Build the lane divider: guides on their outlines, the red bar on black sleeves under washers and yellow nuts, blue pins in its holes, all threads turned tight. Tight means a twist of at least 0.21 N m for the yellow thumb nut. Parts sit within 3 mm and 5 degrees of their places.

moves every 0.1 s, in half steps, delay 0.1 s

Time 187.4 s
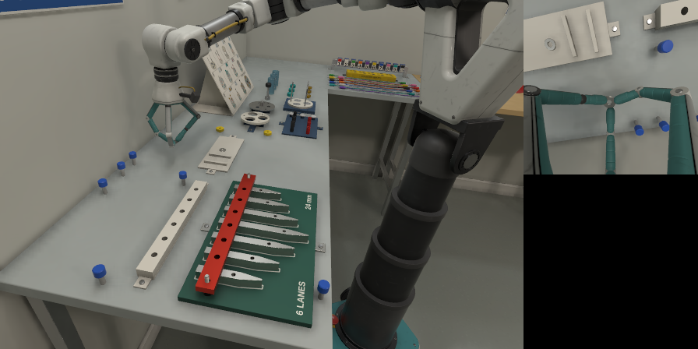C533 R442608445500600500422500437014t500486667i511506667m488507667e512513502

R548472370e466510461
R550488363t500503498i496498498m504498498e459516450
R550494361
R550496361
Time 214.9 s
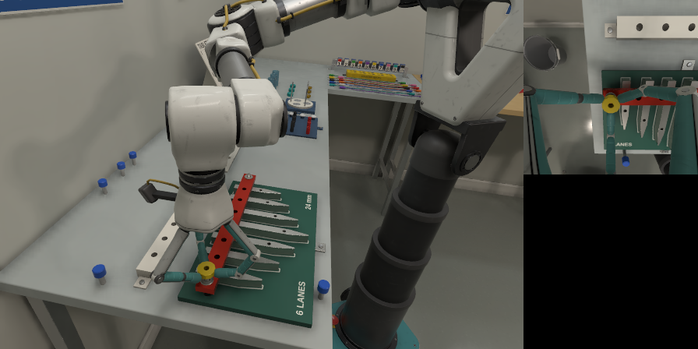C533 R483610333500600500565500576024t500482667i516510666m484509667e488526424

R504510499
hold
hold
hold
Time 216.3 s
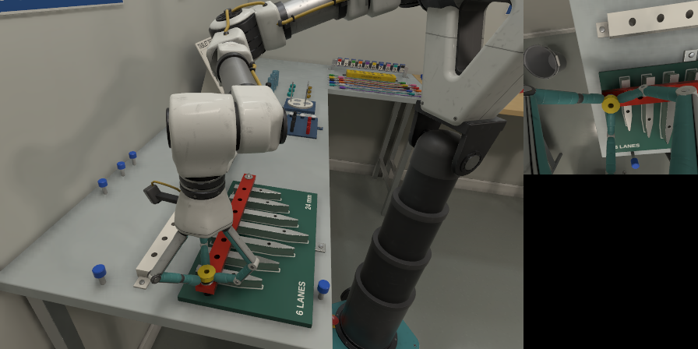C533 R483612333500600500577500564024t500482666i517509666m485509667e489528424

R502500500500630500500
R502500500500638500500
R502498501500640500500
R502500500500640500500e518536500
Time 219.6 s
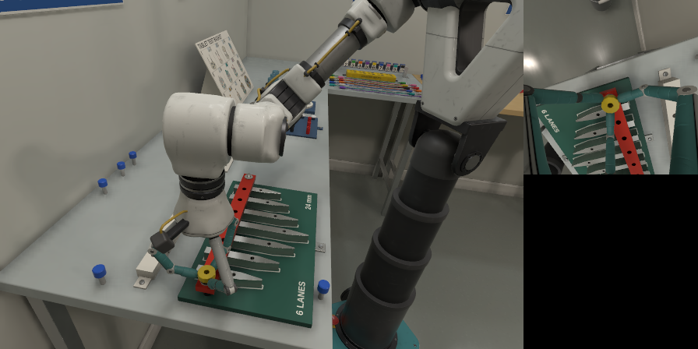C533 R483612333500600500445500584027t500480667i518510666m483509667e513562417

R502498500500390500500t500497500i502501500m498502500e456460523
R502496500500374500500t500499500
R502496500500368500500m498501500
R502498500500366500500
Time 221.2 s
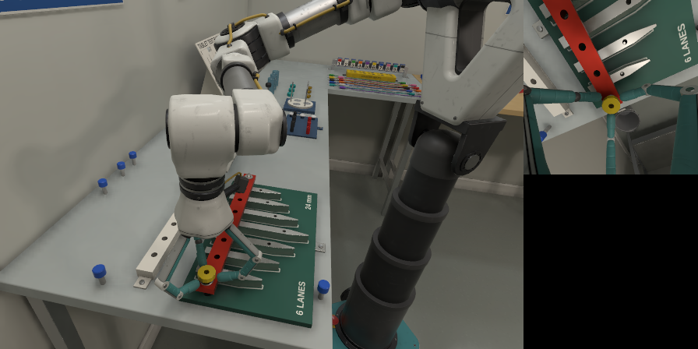C533 R483612333500600500548500412035t500476668i521512668m480512667e491533425

R502498500502366500500
R501498498502366500500
R503498497500364500500
R504498499500364500500e487464497
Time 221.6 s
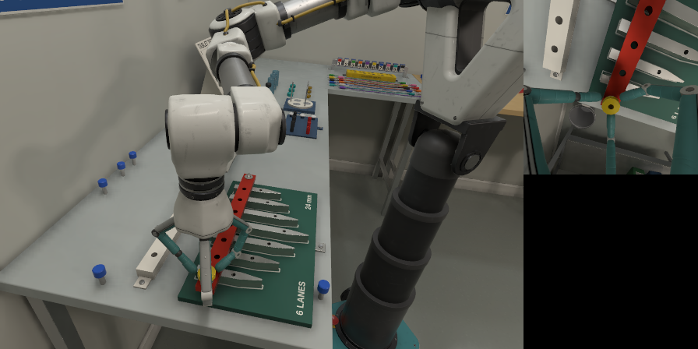C533 R482612333500600500597500476035t500476668i521512668m480512667e488527424

R502498500500364500500
R502498500500366500500
R501498498500368500500
R502496500500386500500
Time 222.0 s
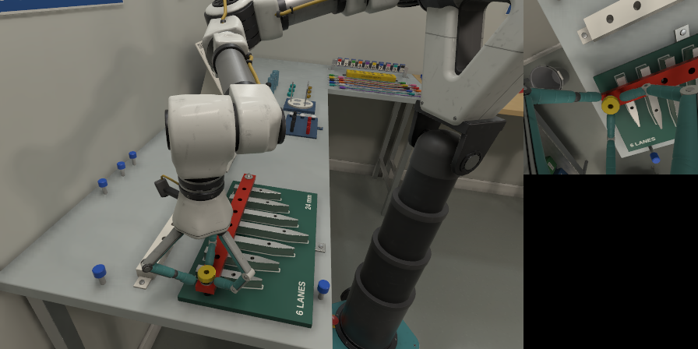C533 R483612333500600500584500555035t500476668i521512668m480512667e486521423

R504498499500410500500
R504498499500444500500
hold
hold
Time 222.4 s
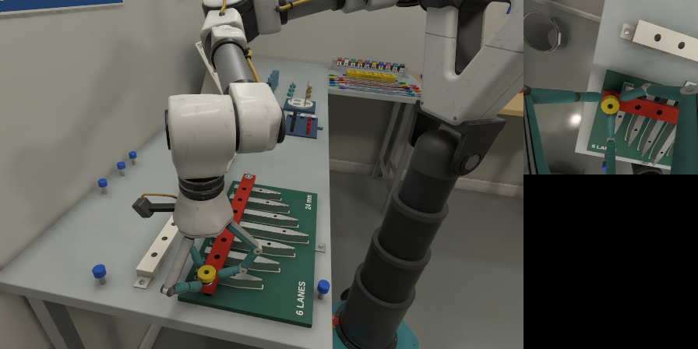C533 R483612333500600500540500592035t500476668i521512668m480512667e486518422

hold
hold
R501496498500506500500t500505500i496498500m504497501
R501496498500514500500
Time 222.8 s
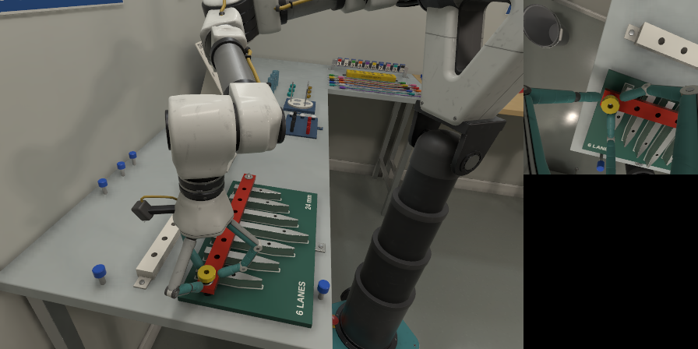C533 R483612333500600500536500593035t500476668i521512668m480512667e485518422

R503496497500532500500t500506500i496498500m504497500e500500500
R503498497500554500500t500501499i499499499m501499499
R501498498500588502500t500503497i496498497m504498497
R502498500500618502500t500504496i494497496m506497496
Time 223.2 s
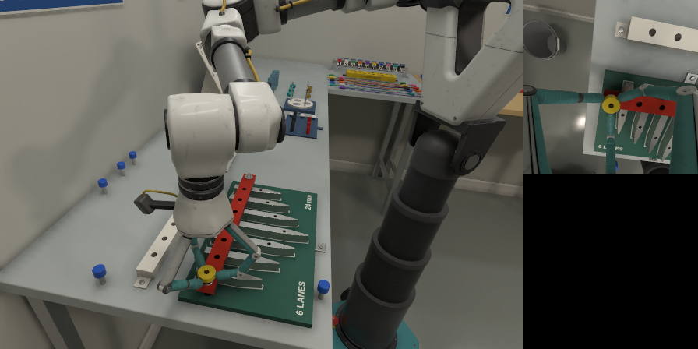C533 R483612333500600500557500582027t500481668i518509667m483510668e486518422

R502498500500636500500i494498497
R504498499500644500500t500504499i493498498m505496498
R502496500500646500500t500505498i493498497m505496497e510530506
R504496499500648500500t500506498i492497497m507495497
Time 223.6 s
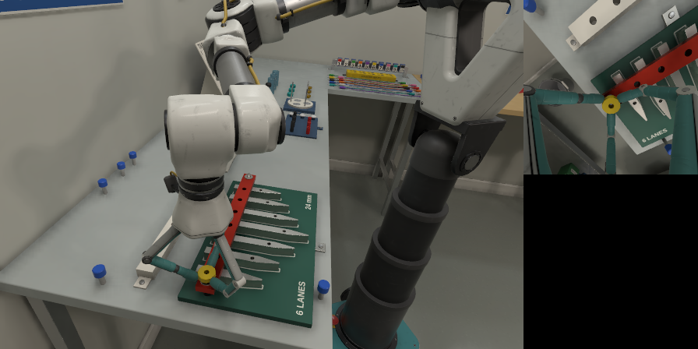C533 R483612333500600500599500515025t500482667i517509667m484510667e487523423

R504498499500648502500i491497496
R503498497500648502500t500506497
R503498497500646500500
R503498497500646500500e517536502
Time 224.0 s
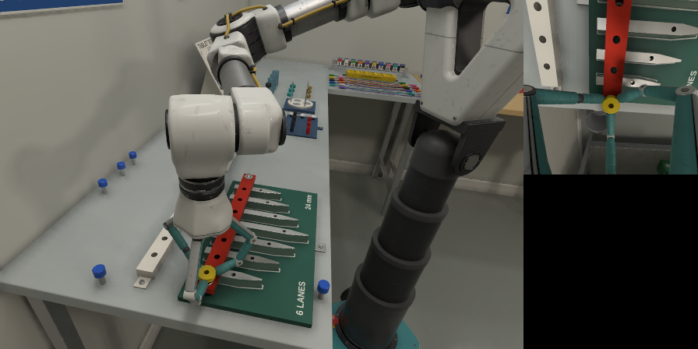C533 R483612333500600500574500432024t500482667i517509667m484509667e489529424

R501498498500646500500
R503498497500648500500
R501496498500648500500
R501496498500648500500
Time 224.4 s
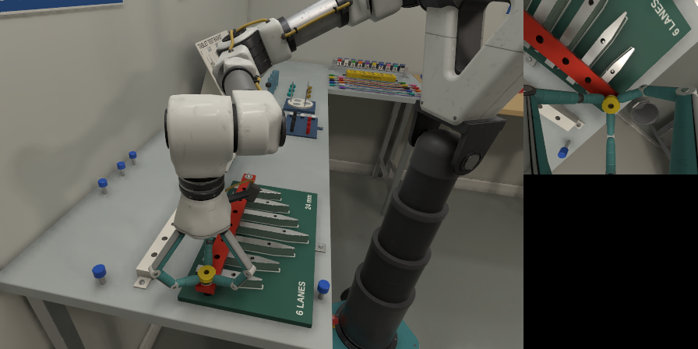C533 R483612333500600500493500400024t500482667i516509667m484509667e493537424

R501498498500648500500e525542494
R501498498500646502500
R501498498502646500500
R501498498500648500500
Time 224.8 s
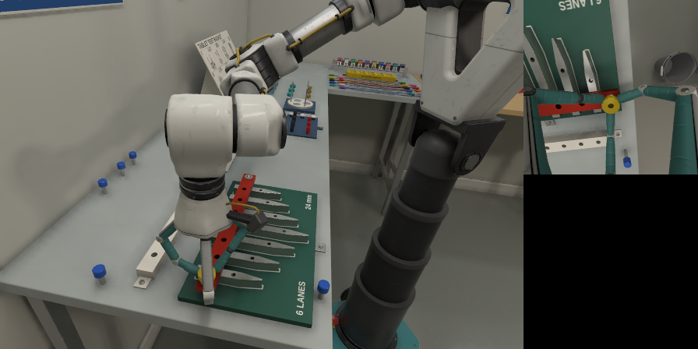C533 R483612333500600500418500443024t500482667i516509667m484509667e498545424

R501498498500648500500
R501498498500648500500e539546483
R501498498502646500500
R502498500502642500500
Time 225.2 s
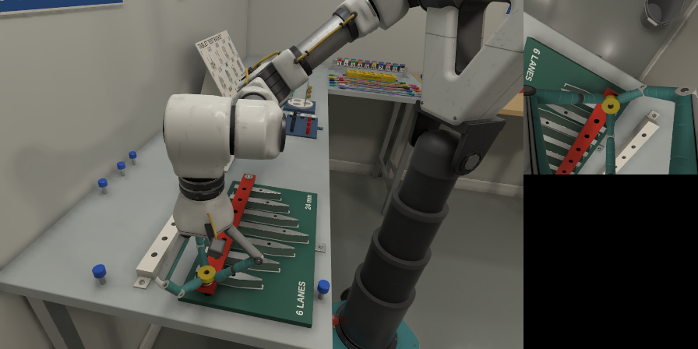C533 R483612333500600499404500528024t500482667i516509667m483509667e505554421

R502498500500622502500
R502498500500596502500
R502498500500558502500t500505498i493498497e516514490
Rt500503499i495498498m506497497
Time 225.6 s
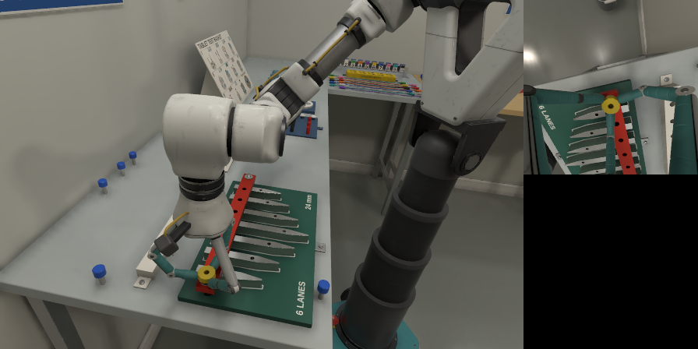C533 R483613333500600500445500584024t500482666i516509667m483509667e512561417

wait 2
Rt500504498i494498497
Rt500503499i496499498m504498498
R502498500500494500500t500501499i498499499m502499499
R502498500500486500500t500499500i501500500m499500500
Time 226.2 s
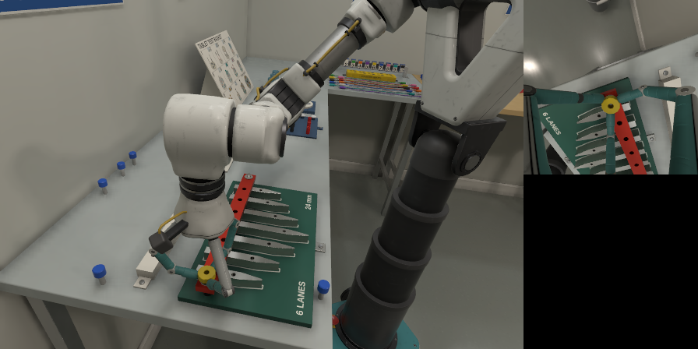C533 R483612333500600500451500587025t500481667i516509667m483509667e513561417

R502498500500468500500t500498500i501501500m499501500
R502498500500448500500t500498500i502501500m499501500
R502498500500416500500t500498500i502501500m498502500
R503498497500390500500t500498500i502501500
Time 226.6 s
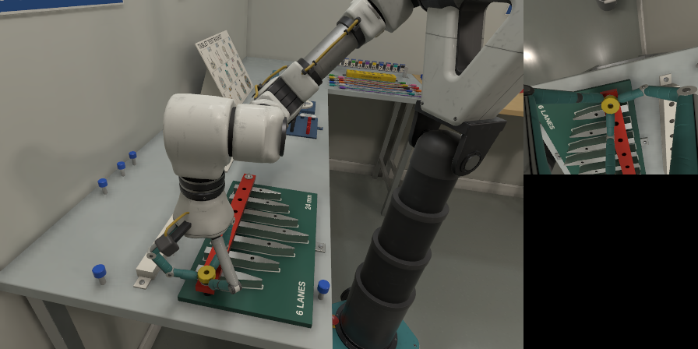C533 R483612333500600500437500577029t500479667i518510667m482510667e511560418

R503498497502374500500t500498500e454452521
R502498500502368500500i501501500
R502496500500366500500
R502498500500366498500
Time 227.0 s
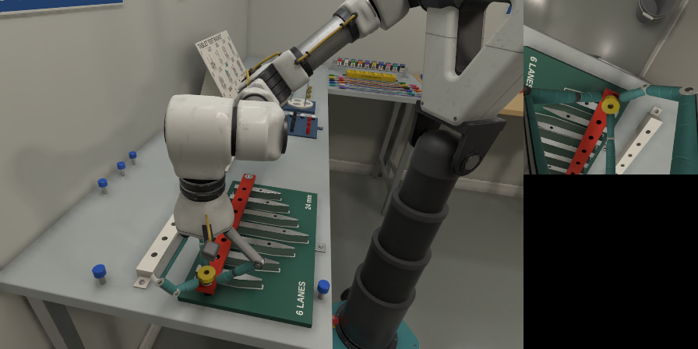C533 R482612333499600500401499517033t500477667i520511667m480511668e504553421

R504498499500364498500i501500500
R502498500500364500500e465452510
R502498500500366500500
R502496500500366500500
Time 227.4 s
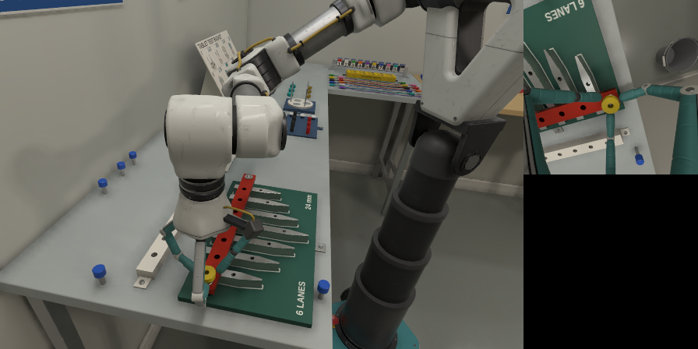C533 R483613333500600500421500439034t500476667i521512667m480511668e498545423

R502498500502366500500
R503498497500364500500
R503498497500364500500
R504496499500366500500e478456501
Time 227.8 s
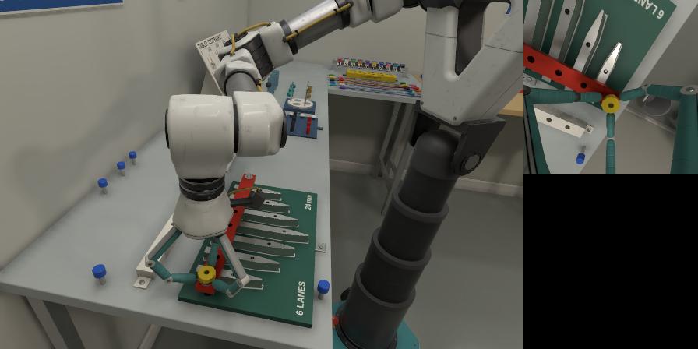C533 R482613333500600500490500400034t500476667i521512667m480511668e493538424

R502498500500366500500
R502498500502366500500
R502498500502364500500
R501496498500364500500
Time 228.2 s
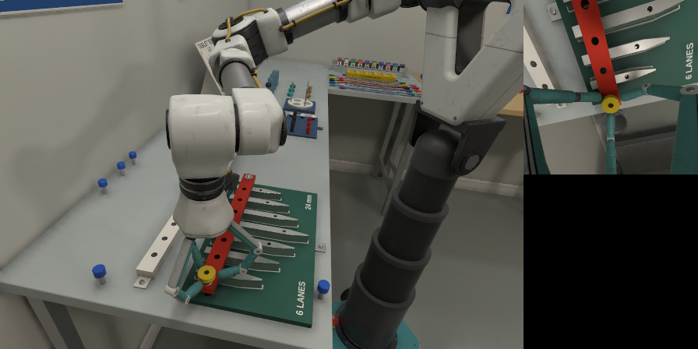C533 R483613333500600500566500425034t500476667i521512667m480511668e490530424

R504498499500364500500
R502498500500366500500
R502498500500366500500e487464497
R501498498500366500500
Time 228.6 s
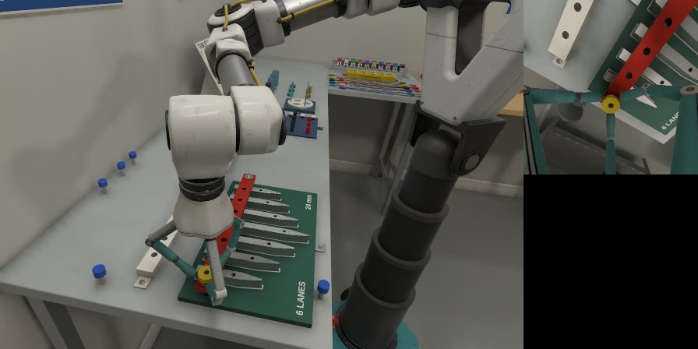C533 R483612333500600500600500498034t500476667i521512667m480511668e488525423

R503498497500364500500
R504498499500368500500
R504496499500386500500
R502498500500410500500
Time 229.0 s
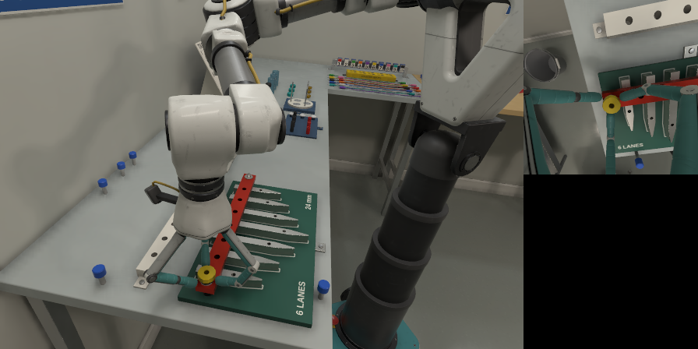C533 R483612333500600500570500572034t500476667i521512667m480511668e486519422

R502498500500444500500
hold
hold
hold
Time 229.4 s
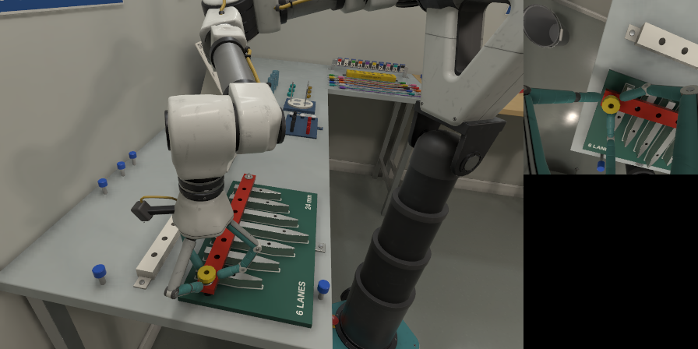C533 R483612333500600500535500594034t500476667i521512667m480511668e485517422

hold
R501498498500506500500t500505500i496498500m504498500
R501498498500514500500
R502498500500532502500t500505500i496498500m504498500e500500500
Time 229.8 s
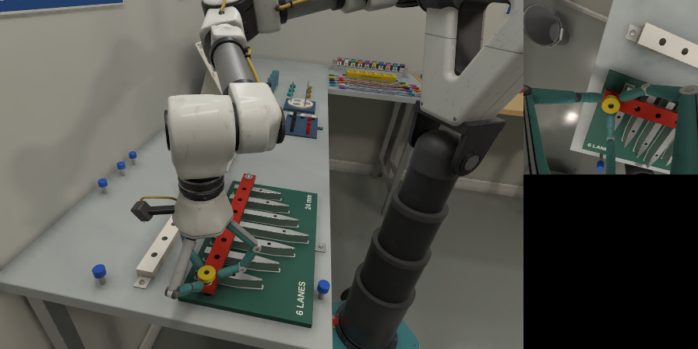C533 R483612333500600500536500593029t500479667i519511667m482510668e485517422

R504498499500552502500t500500499i499500500m501499499
R504498499500588500500t500502498i496498498m504497497
R502498500500618500500t500505497i494497496m506496496
R502498500500638500500t500505498
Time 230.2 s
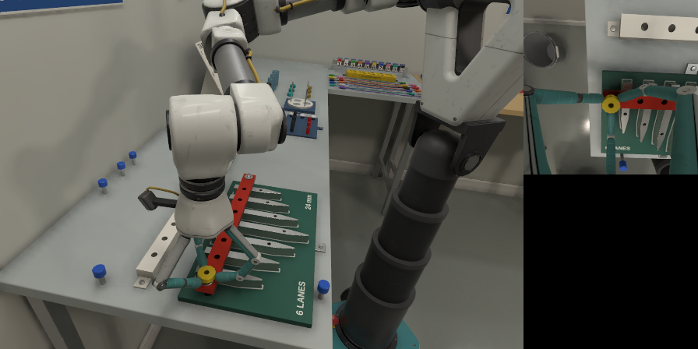C533 R483612333500600500568500573026t500481667i518509667m484510667e486518422

R502498500500644500500t500505498i494497497m505496498
R502498500500646500500t500505498i493497497m506495497e510530506
R502498500500648500500t500506497i492497496m507495497
R502498500500648500500
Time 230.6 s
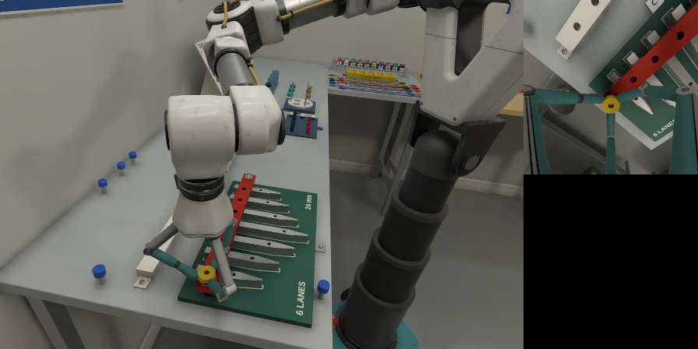C533 R483613333500600500600500495024t500482666i517509667m484509667e487524423

R504498499500648502500i492496496
R504498499500648502500
R503498497500648500500
R503498497500648500500e518536500
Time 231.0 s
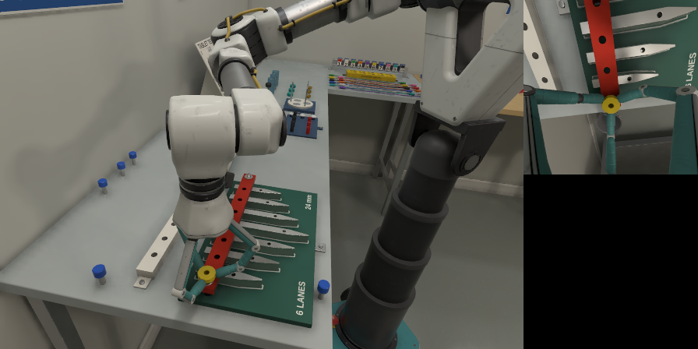C533 R483613333500600500558500418024t500482666i517509666m484509667e490531424

R503498497500648500500
R501498498500646500500
R503498497500646500500
R503498497500648500500
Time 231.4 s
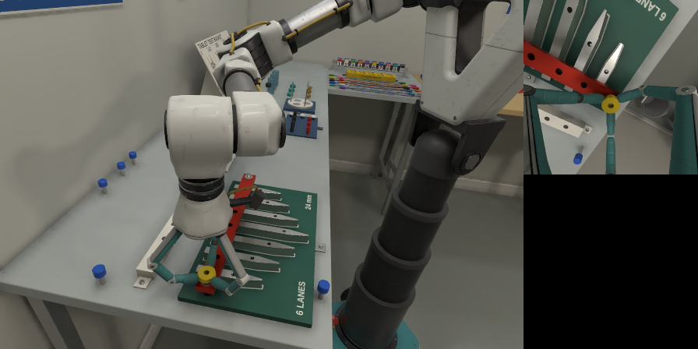C533 R483613333500600500473500404024t500482666i517509666m484509667e493538424

R503498497500648500500e527544494
R501498498500648500500
R501498498500648502500
R501498498500648502500
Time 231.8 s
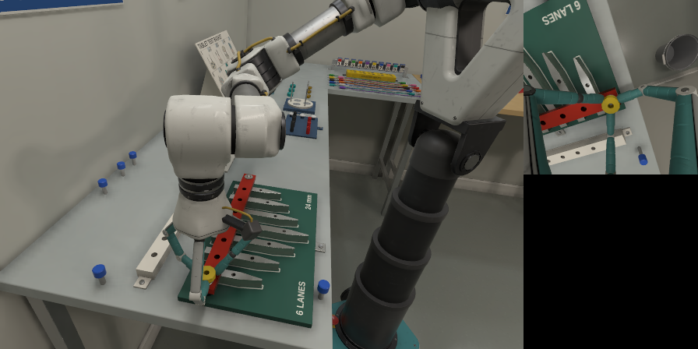C533 R483613333500600500408500462024t500481666i516509666m484509667e499546423

R501498498500648500500e539546483
R501498498500648500500
R501498498500642500500
R501498498500622500500
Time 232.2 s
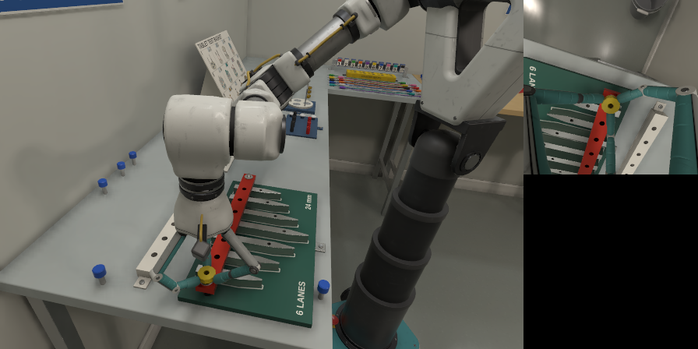C533 R483613333500600499412500548024t500482666i516509666m484509667e506555421

R501498498502594500500
R502498500502558501500e516514488
Rt500505498i494497497m506495497
Rt500506498i493496497
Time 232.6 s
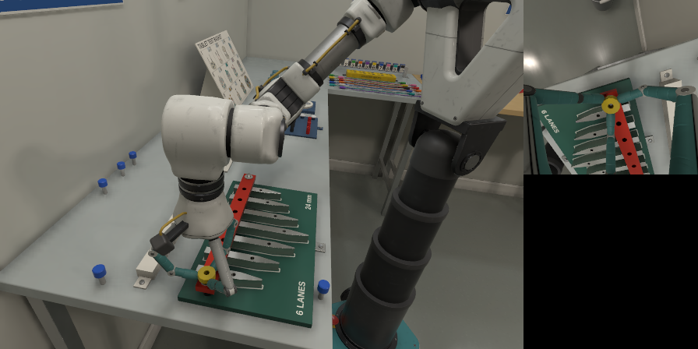C533 R483613333500600500449500586024t500482666i516509666m484509667e512561417

Rt500504499i496498498m504496498
R501498498500500500500
Rt500503498m504497498
R501498498500494500500t500501499i498499499m502499499
R502498500500486500500t500499500i501500500m501500500
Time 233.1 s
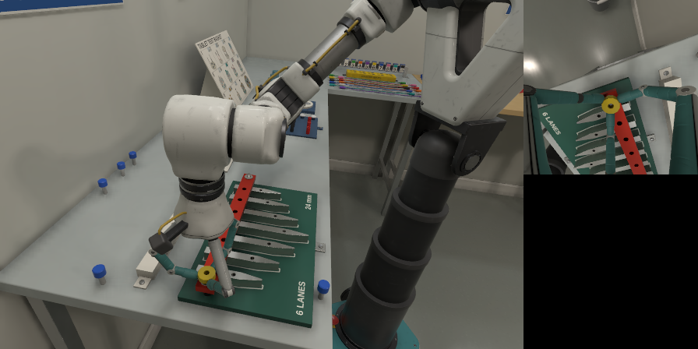C533 R483613333500600500450500587025t500481667i516509667m483509667e512561417

R502498500500468500500t500499500m499500500
R502498500500448500500t500498500i502501500m499501500
R501498498500416500500t500498500i502501500m498502500
R503498497500390500500t500497500i502501500m498502500e459460520
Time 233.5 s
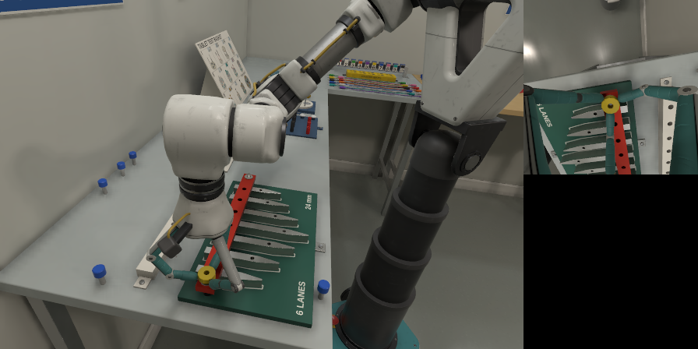C533 R483613333500600500432500573029t500479667i518510667m481510667e511559418

R502498500500374500500t500498500
R502498500500368500500m499501500
R502498500500366500500i501501500
R502498500500364500500
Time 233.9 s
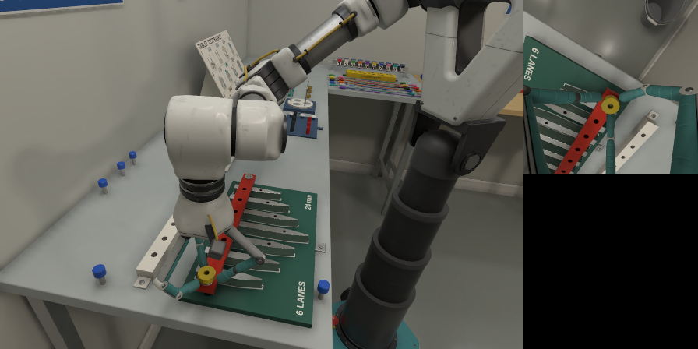C533 R482613333499600500400499507033t500477667i520511667m480512668e504552421

R502498500500364500500t500499501e462450513
R502498500500364500500
R502496500502366500500
R504498499502366500500
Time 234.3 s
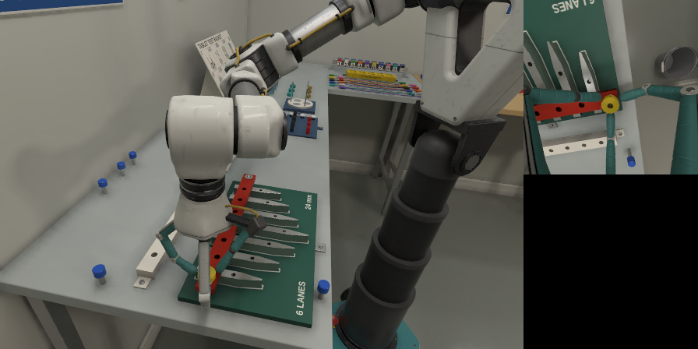C533 R482613333499600500428499431035t500476668i521512667m479512668e497544424

R502498500502366500500
R502498500500364500500
R502498500500364500500e478458501
R504498499500364500500
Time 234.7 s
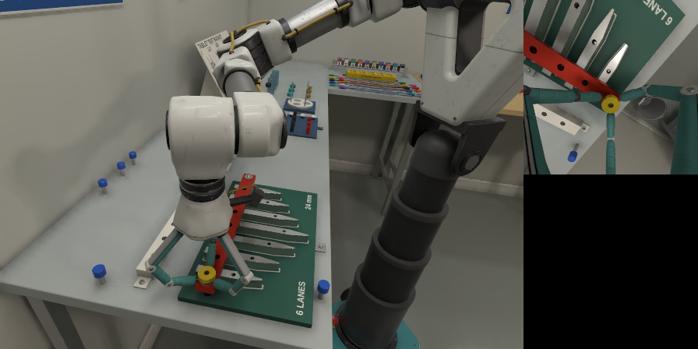C533 R482613333499600500502500400035t500476668i521512667m479512668e493537424

R503496497500366500500
R501498498500366500500
R502498500502366500500
R502498500502364500500
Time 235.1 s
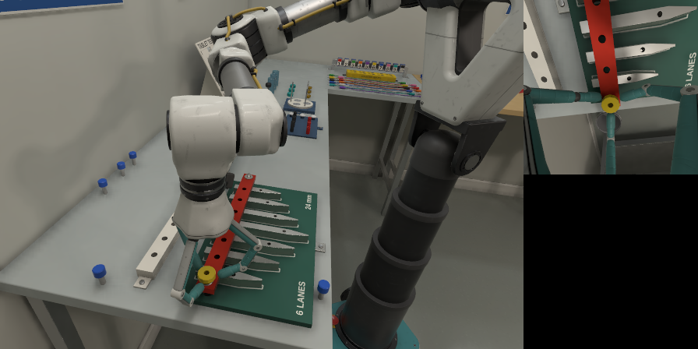C533 R483613333500600500574500433035t500476668i521512667m479512668e490530424

R504498499502364500500e485458497
R501496498500364500500
R502498500500366500500
R504498499500366500500
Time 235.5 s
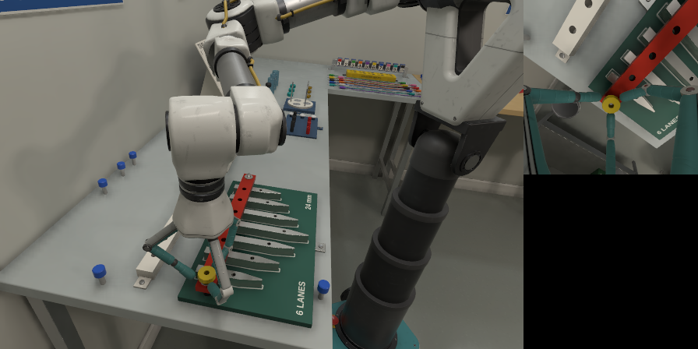C533 R482613333500600500600500509035t500476668i521512667m479512668e487524423

R504498499500364500500
R501496498500368500500
R502498500500386500500
R502498500500410500500
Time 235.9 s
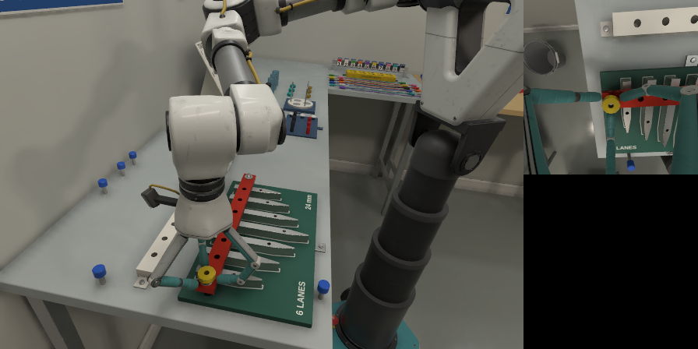C533 R483613333500600500562500578035t500476668i521512667m479512668e486519422

R504498499500444500500
hold
R503498497500492500500
hold
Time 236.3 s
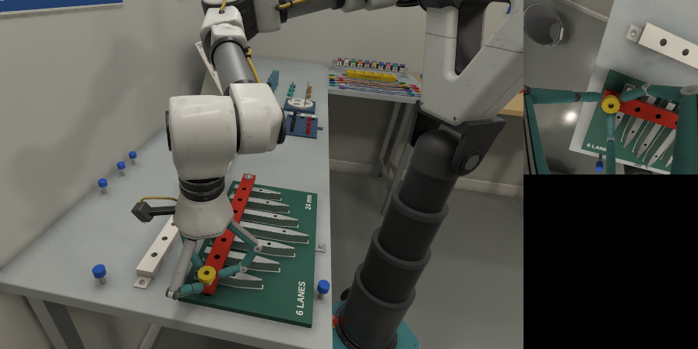C533 R483613333500600500534500594035t500476668i521512667m479512668e485517422

hold
R502498500500506500500t500503500i498499500m502499500
R502498500500514500500t500505500i496498500m504497500
R502498500500532500500t500505500m504497500e500500500
R502498500500552500500t500504500i496498501m504498500
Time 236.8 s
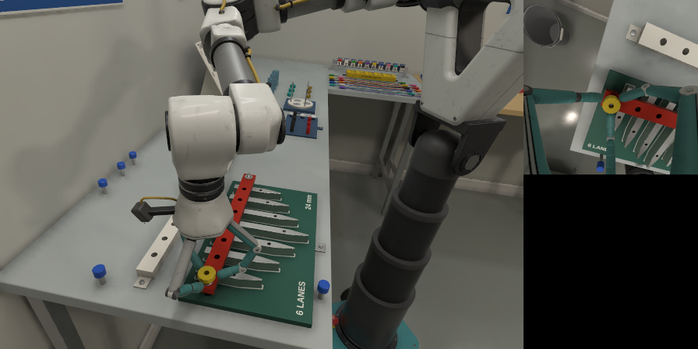C533 R483613333500600500537500593030t500479668i519511667m481511668e485517422

R502498500500584500500t500502499i498499499m502499499
R502500500500610500500t500504497i495497497m505497497
R502500500500626500500t500505496i493496495m507495495
R502498500500632502500t500504497i495498497m505496497
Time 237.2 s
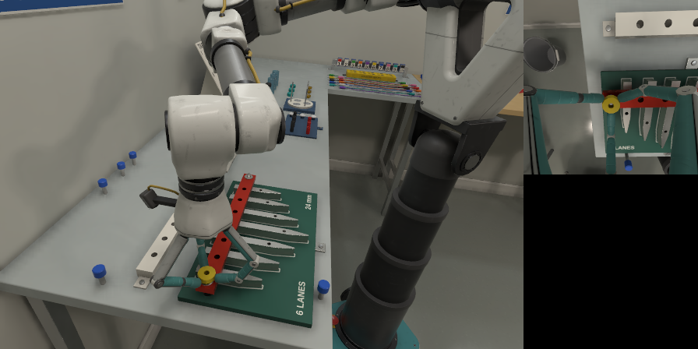C533 R483613333500600500573500568025t500481667i517509667m484510667e486519423

R504498499500636500500e509530502
R503496497500636500500t500505498i494498497m505496497
R502496500500636500500i493497497m506495497
R502498500500636500500t500506497
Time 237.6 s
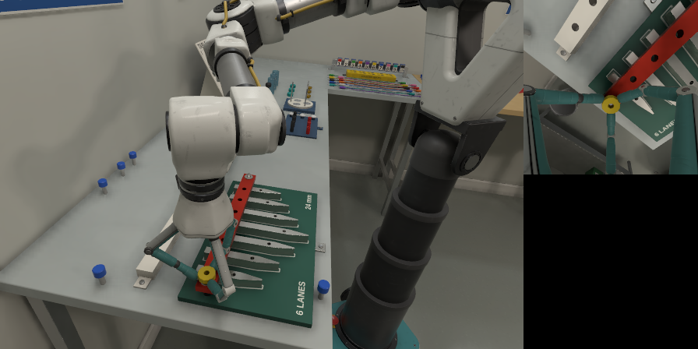C533 R483613333500600500600500493025t500482666i517509666m484510667e488524424

R503498497500636500500i492497496
R503498497500636500500t500503498i495499498m504497498e513532501
R503498497500634500500t500504498i494498497m505496497
R501496498500634500500t500505498i493498497
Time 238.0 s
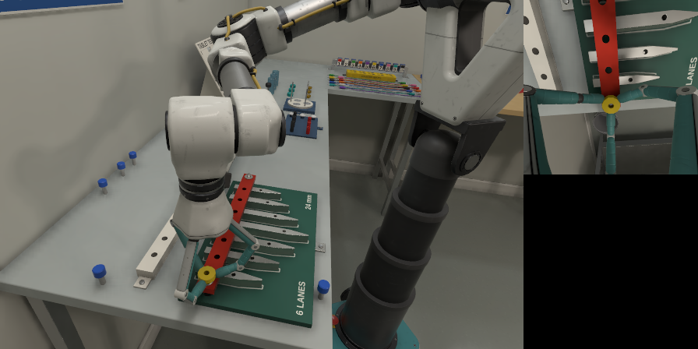C533 R483613333500600500563500422024t500481666i517509666m484509667e490531424

R501498498500636500500t500505498i494498498
R501498498502636500500i493498497
R504498499502636500500t500506497m506495497
R501498498500636500500i492497496e521536495
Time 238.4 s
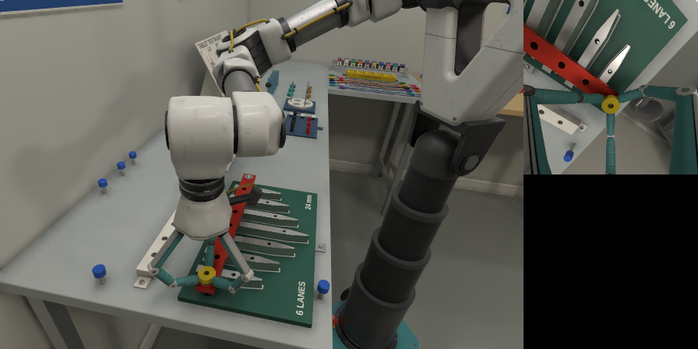C533 R483613333500600500486500401024t500481667i517509666m484509667e493538424

R501498498500636500500t500505497i494498497m505496497
R501498498500634502500m506496497
R502498500500634500500t500506497i493497497m507496497
R501498498500636500500
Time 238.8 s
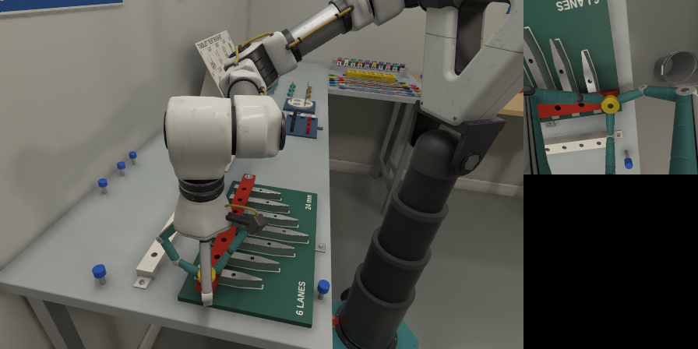C533 R483613333500600500418500443024t500481666i516509666m484509667e498545423

R501498498500636500500e534542488
R502498500502636500500m507496496
R502498500502634500500
R503498497500632500500
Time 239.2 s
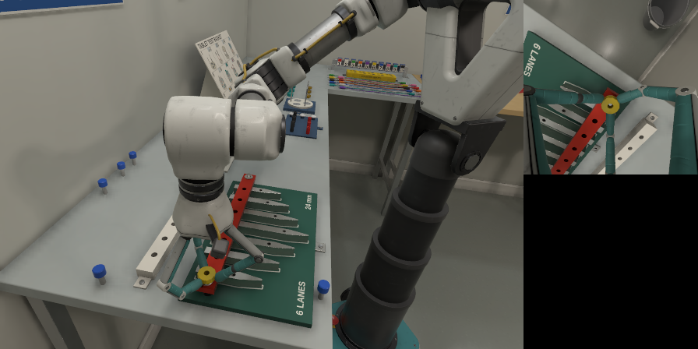C533 R483613333500600500402500522024t500481666i516509666m484509667e504553421

R504498499500614502500e535534484
R504498499500590502500
R502498500502556501500
Rt500503499i496498498m504496498
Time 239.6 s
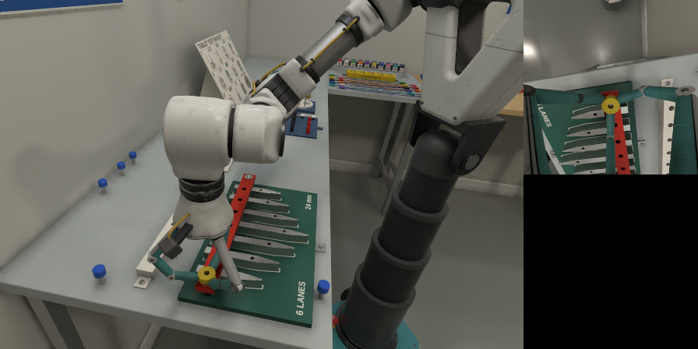C533 R483613333500600500440500580024t500482666i516509666m484509667e511559418

hold
hold
hold
R501498498500494500500t500502499i498499499m502498499
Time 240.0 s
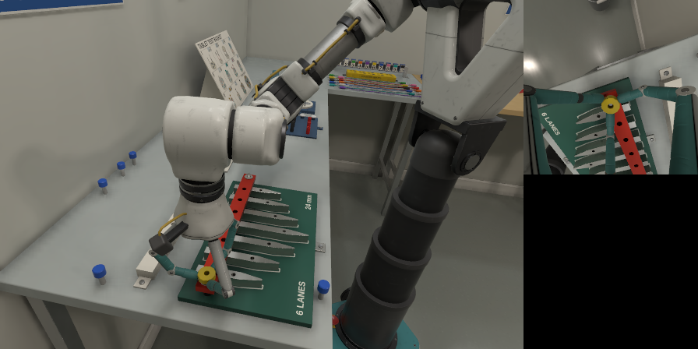C533 R483613333500600500450500587025t500481667i516509667m483509667e512560417

R501498498500486500500t500500499i499500500m501500500
R502498500500468500500t500499500i501500500m499500500
R502498500500448500500t500498500i502501500m499501500
R504498499500416500500t500498500i502501500m498501500
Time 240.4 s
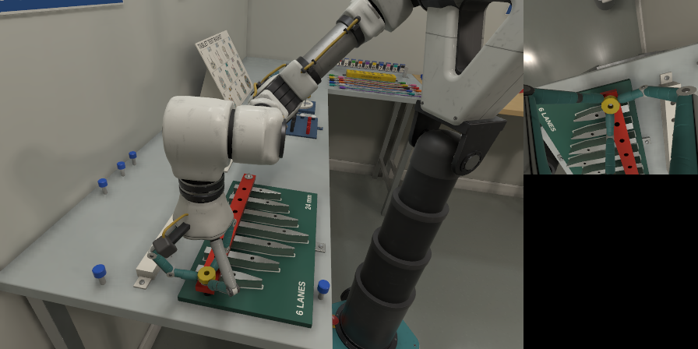C533 R482613333500600500440500580027t500480667i517510667m482509667e511560418

R504498499500390500500t500497500i502501500m498502500e459460520
R502496500500374500500t500498500
R500498500500368500500i502501500
R502498500500366498500m500501500
